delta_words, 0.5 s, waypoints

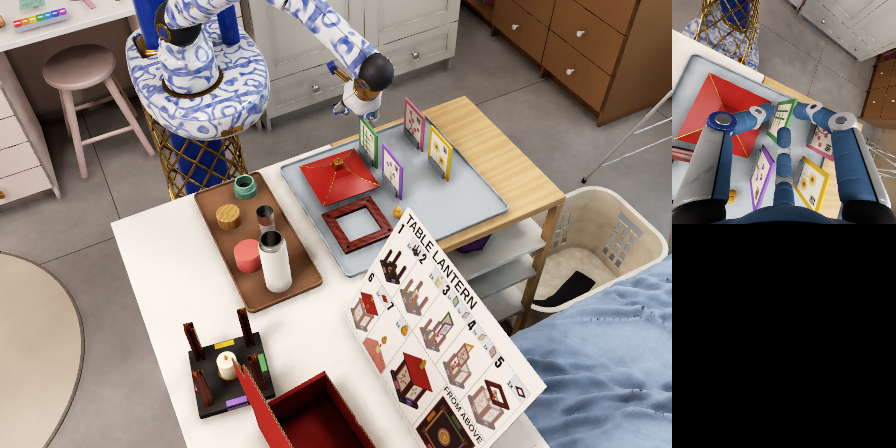R 2 1003 1238, -17 80 57, 93 -7 37, 27, tips 0 -22 147, 18 11 147, -18 10 147. Base. Camera 1195, -3 75 66, 100 4 0

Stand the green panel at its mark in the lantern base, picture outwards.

R right 28 down 20 away 32 tipaway 4 ccw 4 tipleft 5 open 1t500500500i501500501m499500500 B500500500
